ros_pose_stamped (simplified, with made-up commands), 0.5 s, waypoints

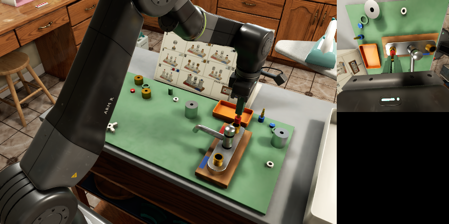R 628 -180 147, -1 0 -100, -100 -9 1, 6. Base. Camera -39 -360 715, 63 41 -66, 55 -84 0
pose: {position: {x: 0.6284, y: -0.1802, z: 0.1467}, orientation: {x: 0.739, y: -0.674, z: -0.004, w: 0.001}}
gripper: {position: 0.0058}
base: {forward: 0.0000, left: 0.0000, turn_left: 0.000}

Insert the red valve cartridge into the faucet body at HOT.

pose: {position: {x: 0.6284, y: -0.1790, z: 0.1439}, orientation: {x: 0.739, y: -0.674, z: -0.002, w: 0.001}}
gripper: {position: 0.0004}
base: {forward: 0.0001, left: 0.0000, turn_left: 0.000}
